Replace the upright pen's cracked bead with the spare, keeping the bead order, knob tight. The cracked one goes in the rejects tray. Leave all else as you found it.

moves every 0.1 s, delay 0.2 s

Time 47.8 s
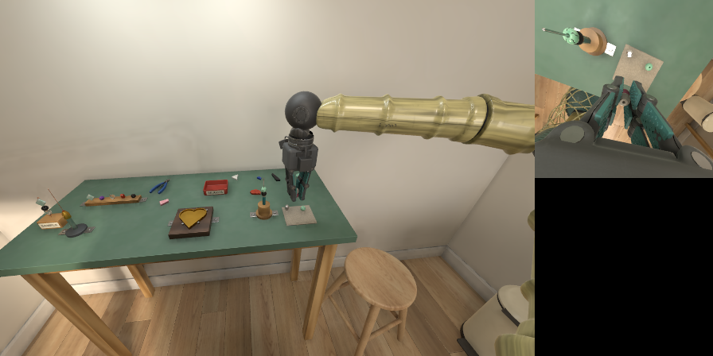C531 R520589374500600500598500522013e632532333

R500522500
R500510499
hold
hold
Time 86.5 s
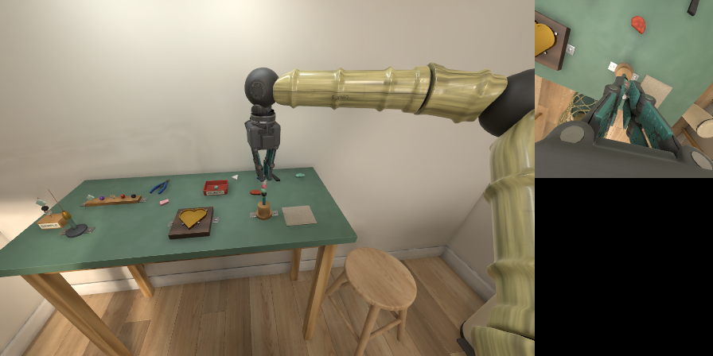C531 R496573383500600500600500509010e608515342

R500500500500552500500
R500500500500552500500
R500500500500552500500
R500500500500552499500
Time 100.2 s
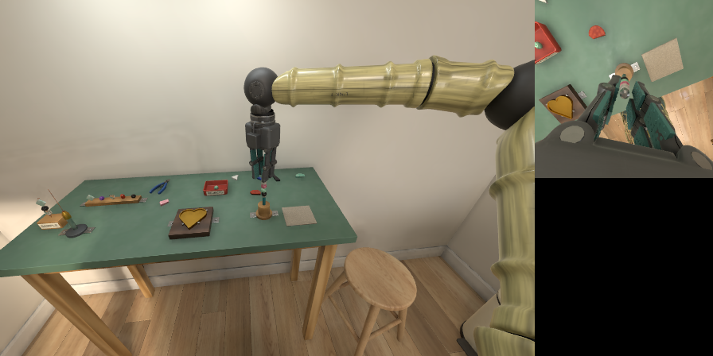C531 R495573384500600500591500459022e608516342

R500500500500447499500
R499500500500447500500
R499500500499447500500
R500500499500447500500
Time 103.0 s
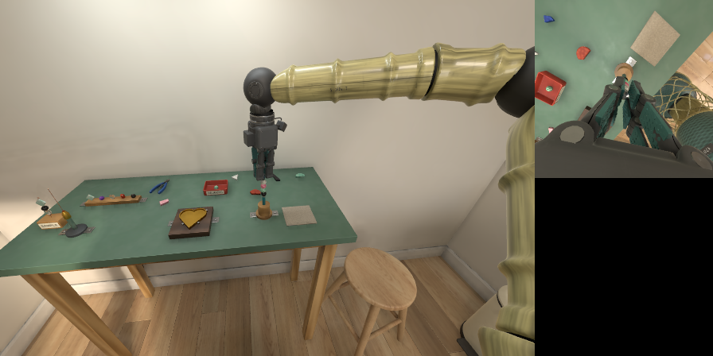C531 R495573384500600500523500403010e604503335

R499499499500553500500
R500499500500553499500
R500499500500553500500
R500499500500553500500
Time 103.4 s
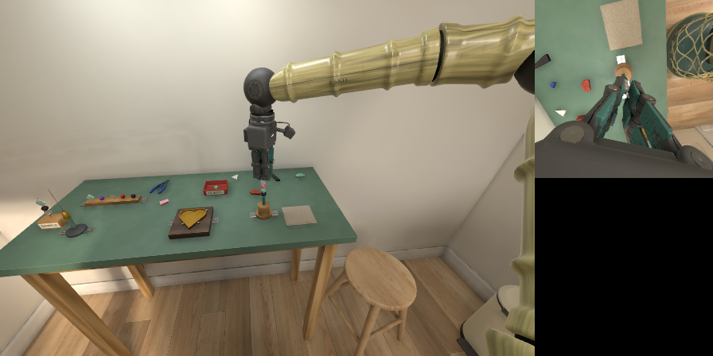C531 R495573383500600500446500416010e600493329

R500499499500553500500
R499500500500553499500
R500499500500553499500
R500499500500553499500
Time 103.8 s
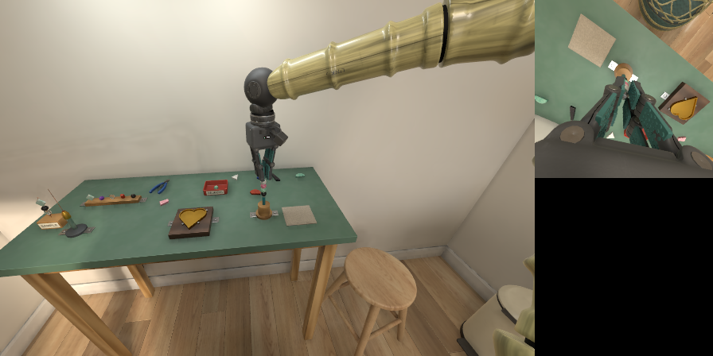C531 R495573383500600500402500480010e593483321

R500499499500553500500e472473476
R500499499501553500500
R500499499501553499500
R500499500500553499500
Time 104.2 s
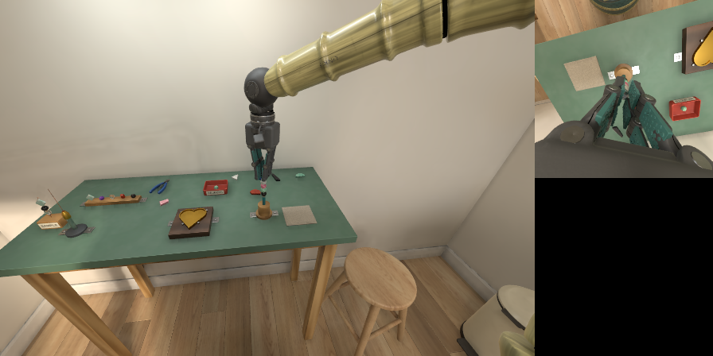C531 R495573383499600500418500557010e581472311

R500499500500553500500
R500499500500553499500
R500499500500546499500
R499499500500526499500
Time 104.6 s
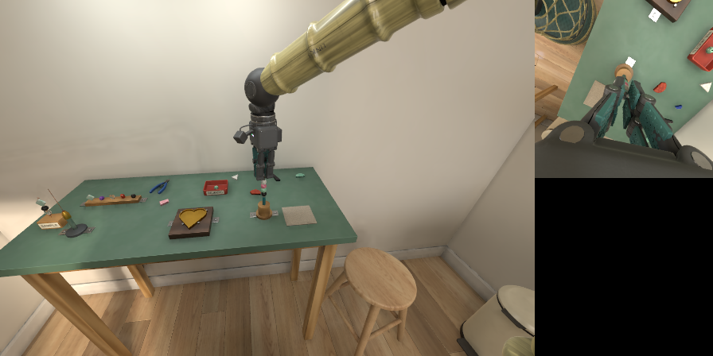C531 R495573383499600500483500599010e566463301

R500499500500508500500
R501500500
hold
hold
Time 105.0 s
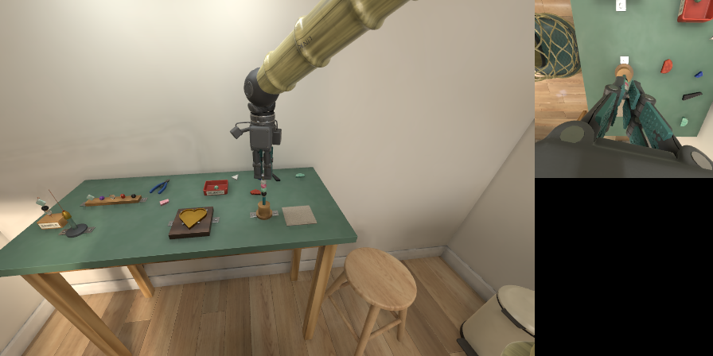C531 R495572383499600500517500599010e561461298

R500500500500500499512
hold
hold
hold
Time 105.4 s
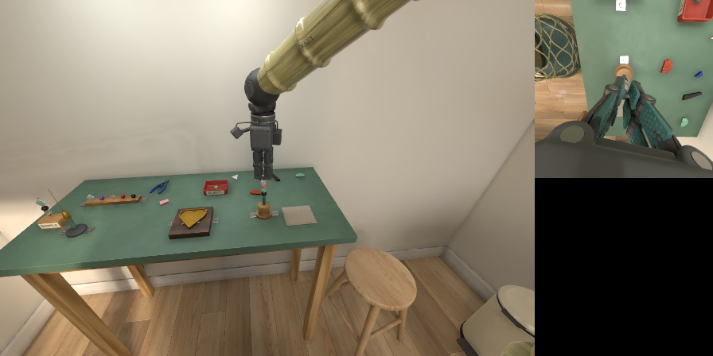C531 R495573384500600500516500599018e560461298

R500500499500499500500
R499500499500484500500
R499500500500463500500e528510516
R500500501500450501500
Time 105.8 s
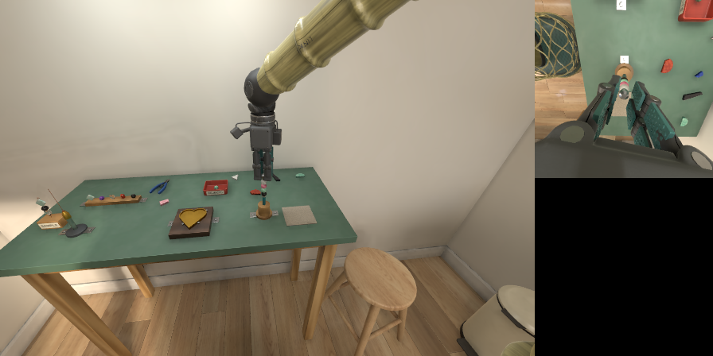C531 R495573383500600500507500600022e563462299

R500500500500447501500
R500500499500447500500
R499500500500447500500e531522523
R499500500499447500500
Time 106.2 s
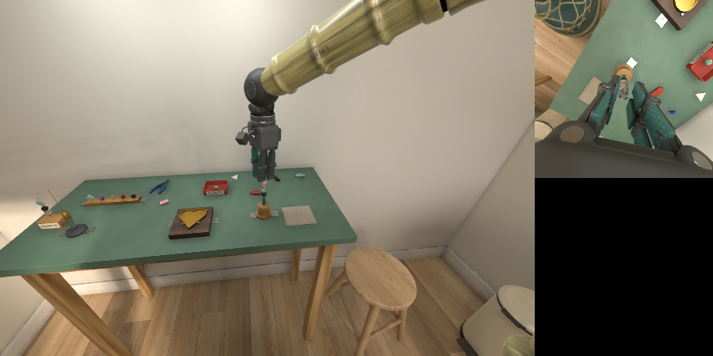C531 R495573383500600500436500576022e579470310

R500500500499447500500
R500500500500447500500
R499500500500447500500
R499500499500448500500
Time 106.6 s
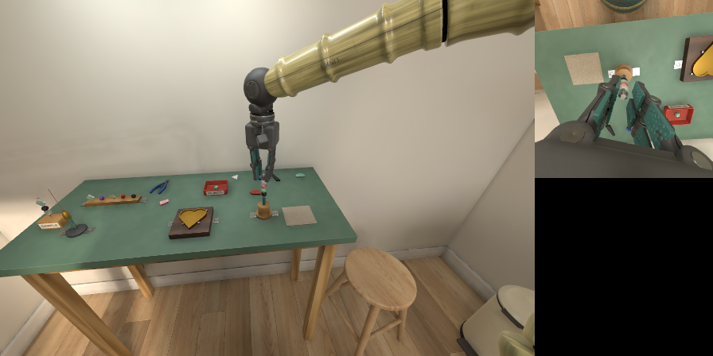C531 R495573383500600500400500507022e591481319

R500500500499447500500
R500500500499447500500
R499501500500447500500
R499501499500447500500
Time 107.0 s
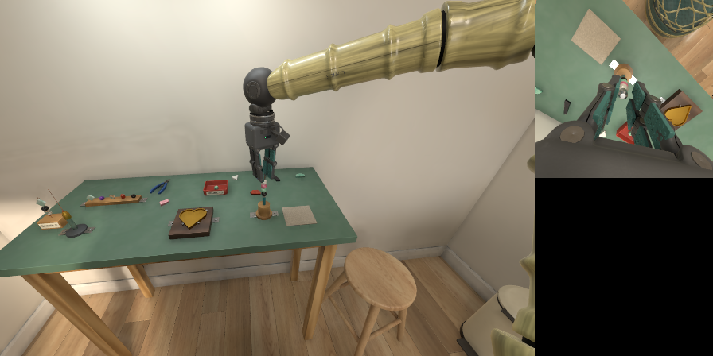C531 R495572383501600500425500433022e599492328

R499500499500447500500
R500500500499447500500
R500500500499447500500
R499500500500447500500
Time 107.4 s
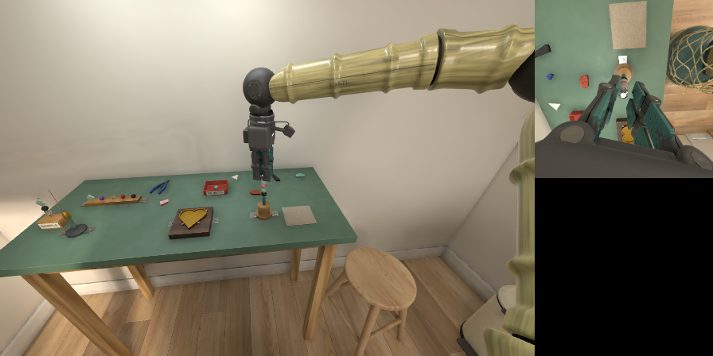C531 R495573383501600500496500400022e604502335

R499500500500447500500
R499500500500447500500
R500500500499447500500
R500500499499447500500
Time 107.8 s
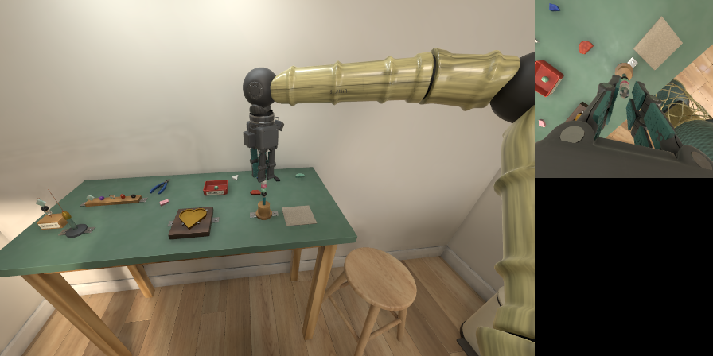C531 R495573383500600501568501427022e607512340

R499500500500447500500
R499500500500447500500
R500500500500447500500
R500500500500447500500
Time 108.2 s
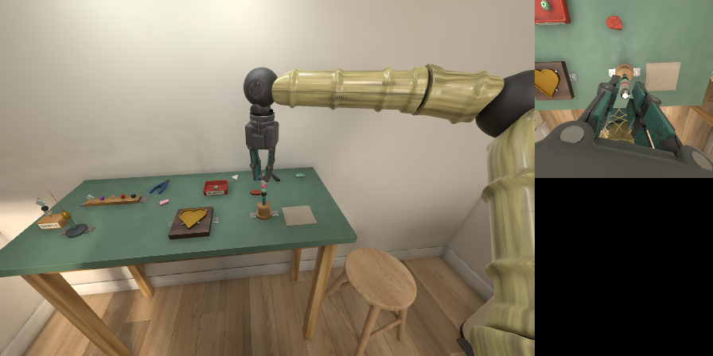C531 R495573383500600500600500498022e609520344

R499500499500447500500
R499500500500447499500
R500501500500447500500
R500500500500463500500
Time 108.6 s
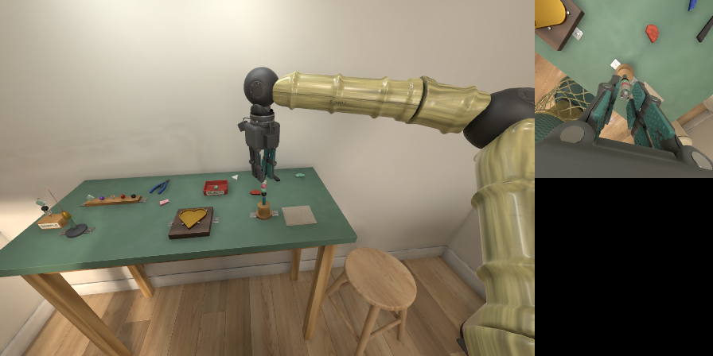C531 R495573383500600500571500570022e609527348

R500500500500485500500
hold
R499500499500500500485
hold
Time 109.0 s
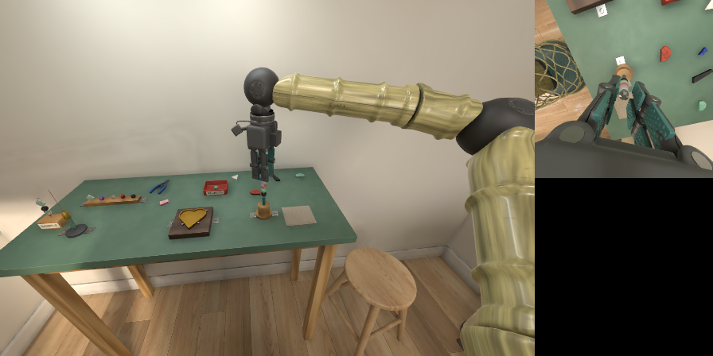C531 R495573384500600500544500590022e609530349

hold
hold
hold
R500500500500516500500
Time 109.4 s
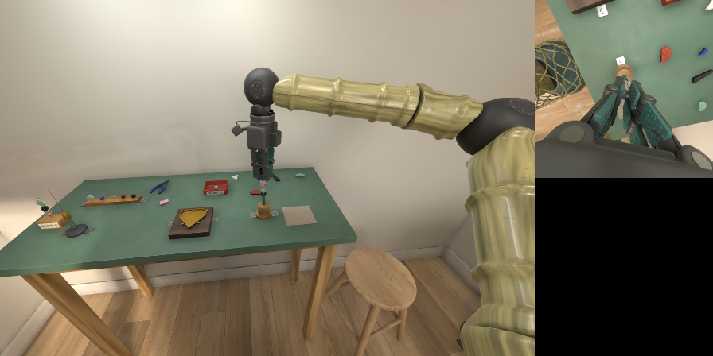C531 R495573383500600500544500590010e609530349

R500500500500537500500
R499499500500549500500
R499499499500552499500
R500499499500554500500
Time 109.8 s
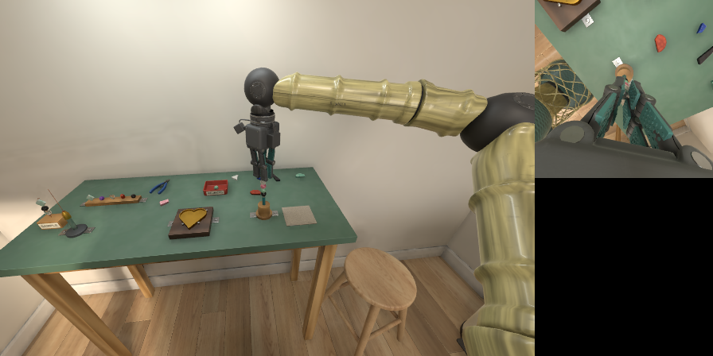C531 R495573384500600500579500561010e609525347

R500499499500553500500
R500499500500543500500e498488494
R500499500500528500500
R500500500500520500500
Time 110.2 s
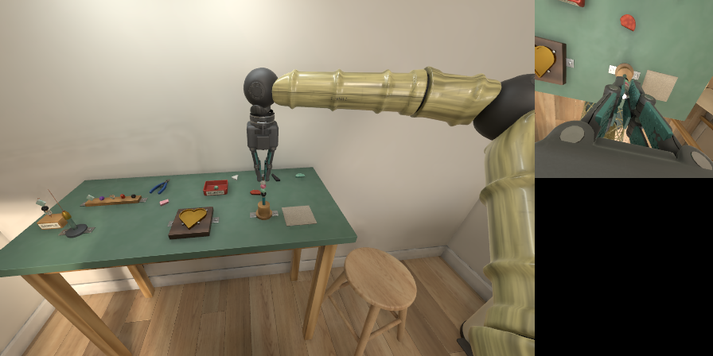C531 R495573383500600501600500491010e608518343

R500500500500518500500
R499500500500517500500
R499499499500518500500
R499499499500528500500
